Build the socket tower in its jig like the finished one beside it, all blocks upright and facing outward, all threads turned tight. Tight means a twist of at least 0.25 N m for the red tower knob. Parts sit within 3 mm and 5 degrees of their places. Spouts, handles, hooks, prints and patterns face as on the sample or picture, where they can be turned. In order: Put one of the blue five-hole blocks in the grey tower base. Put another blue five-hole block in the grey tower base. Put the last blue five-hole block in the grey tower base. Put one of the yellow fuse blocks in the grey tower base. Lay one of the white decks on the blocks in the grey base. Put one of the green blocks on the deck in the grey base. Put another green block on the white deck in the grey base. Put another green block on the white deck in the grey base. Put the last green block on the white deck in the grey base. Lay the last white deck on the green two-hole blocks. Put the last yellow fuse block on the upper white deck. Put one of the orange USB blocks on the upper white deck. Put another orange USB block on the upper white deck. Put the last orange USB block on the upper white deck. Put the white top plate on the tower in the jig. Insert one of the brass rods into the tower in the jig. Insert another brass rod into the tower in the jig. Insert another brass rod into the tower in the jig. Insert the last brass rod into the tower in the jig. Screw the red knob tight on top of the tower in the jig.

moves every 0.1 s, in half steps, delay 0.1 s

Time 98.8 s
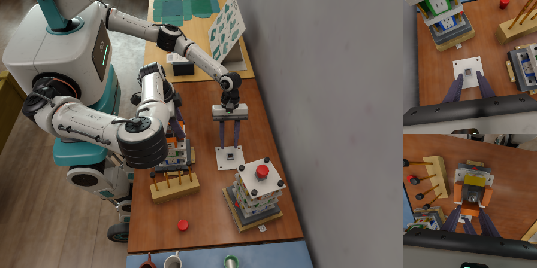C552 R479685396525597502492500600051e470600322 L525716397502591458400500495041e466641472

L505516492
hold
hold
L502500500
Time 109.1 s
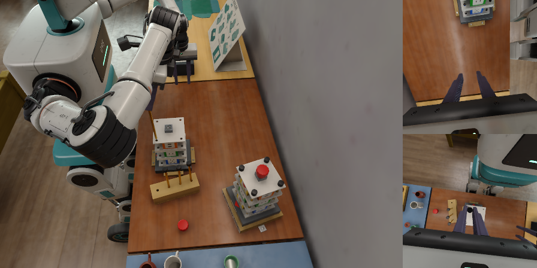C552 R458640384470595498493500600016e457585313 L477688464500600500400500492041e449616533

R500512498e498498498
R500512500
R500514500
R500524500
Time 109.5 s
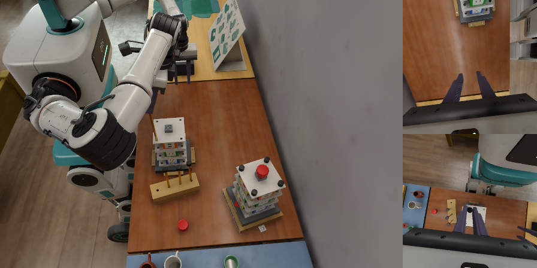C552 R458643383470595499493499600016e457585312 L477688463500600500400500492041e449616533

R500536500
R500550500
R500558502
R500562500
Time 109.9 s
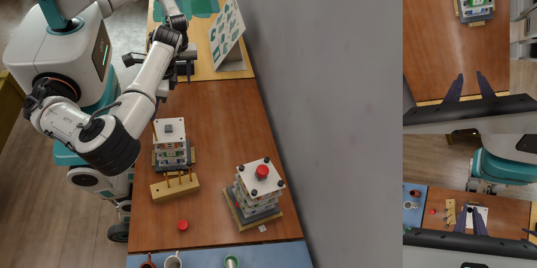C552 R458652383470595498493499600016e458589312 L477688463500600500400500492041e449616533

R500564500
R500564500
R500564500e510520503
R500558500500500500500
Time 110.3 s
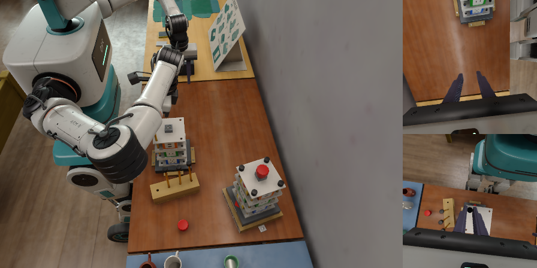C552 R458667383470595498493499600016e461595312 L477688463500600500400500492041e449616533

R500552500
R500544500
R502536500
R502526500
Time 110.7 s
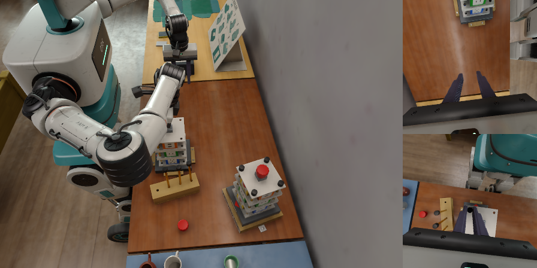C552 R458678383470595498493499600016e463599312 L477688463500600500400500492041e449615533

R500520500
R500510500
hold
R500500500
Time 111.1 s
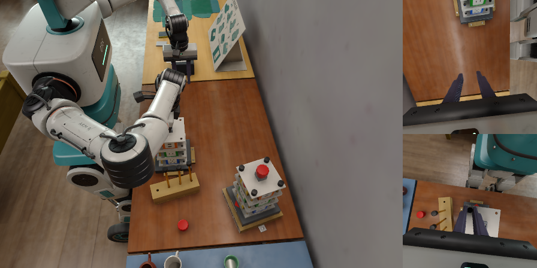C552 R458682383470595498493499600016e464602312 L477688463500600500400500492041e449615533

hold
R500500500500500500514
hold
hold
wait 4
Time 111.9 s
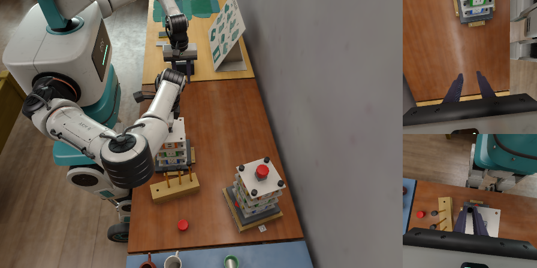C552 R458682383470595498493499600016e464602312 L477688463500600500400500492041e449615533

hold
hold
hold
R500496500
R500480498
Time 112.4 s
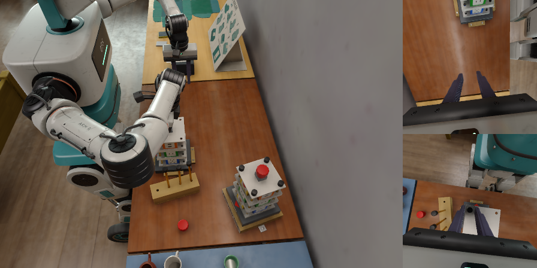C552 R458682383470595498493499600030e464602312 L477688463500600500400500492041e449615533

R503464490500496500500
R513464461501480494500
R524474432503464488500
R527490414503454486500
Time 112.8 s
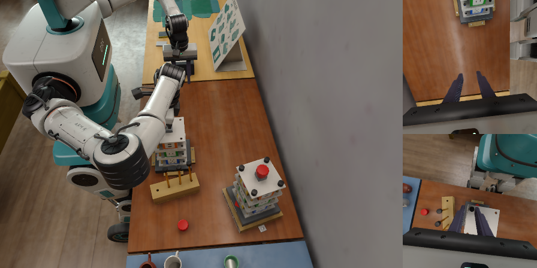C552 R459675380472596497486499599030e461600309 L477688464500600500400500492041e449615533

R530504410501452486500e444512447
R527514422499456486500e448514453
R521522440497464490500e463518467
R513528461497478494500e479516482 L500500500
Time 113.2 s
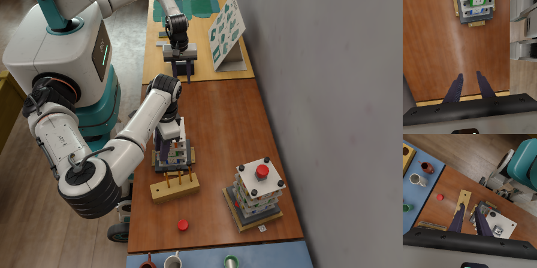C552 R465675361485598491454500589030e448602297 L477688463500600500400500492041e449616533

R506528482
R503518494
hold
hold
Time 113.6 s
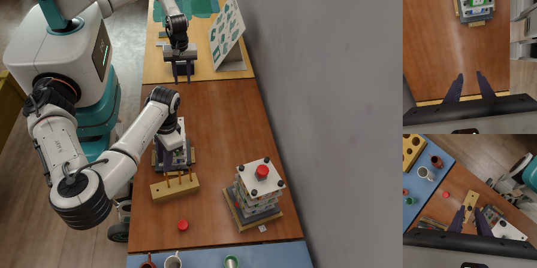C552 R467681356488599489445503584030e446605295 L477688463500600500400500492041e449616533

hold
hold
R500512500
R498522500
R498526502
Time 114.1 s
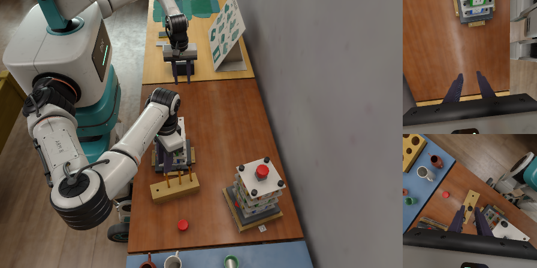C552 R467683356488599489445503584030e446606295 L477688463500600500400500492041e449616533

R500522502
R500516500
R500510500502502500483
hold
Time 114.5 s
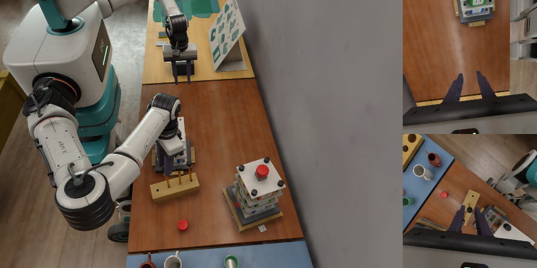C552 R467687356488599489446503584030e447607295 L477688463500600500400500492041e449616533

R500502500500500500500
hold
hold
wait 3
R500480498
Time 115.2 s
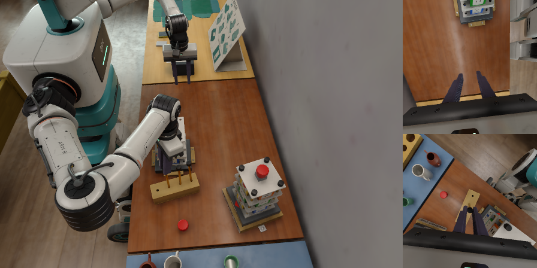C552 R467687356488599489446503584016e446608295 L477688463500600500400500492041e449616533

R500458498
R500436500
R500420502
R500406504e496462506
